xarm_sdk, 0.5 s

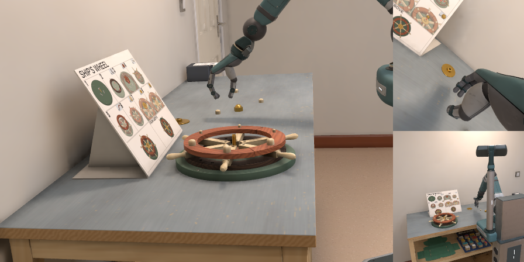R 635 -48 83, -1 0 -100, 99 -11 -1, 32, tips 16 24 124, 24 71 125, 7 70 126. Base. Camera 341 1669 417, 22 -94 -25, -98 -21 -7
arm.set_servo_cartesian([634.8, -48.1, 82.9, -179.5, -0.1, 83.6])
arm.set_gripper_position(281)
arm.move_thumb(15.6, 23.6, 124.1)
arm.move_index(24.1, 70.7, 125.4)
arm.move_middle(6.6, 70.0, 125.5)
base.move(0.0, 0.0, 0.0)

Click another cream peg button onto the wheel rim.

arm.set_servo_cartesian([665.5, -135.1, 66.5, -179.8, 0.0, 76.3])
arm.set_gripper_position(283)
arm.move_thumb(15.4, 23.8, 124.1)
arm.move_index(24.1, 70.8, 125.4)
arm.move_middle(6.6, 70.1, 125.5)
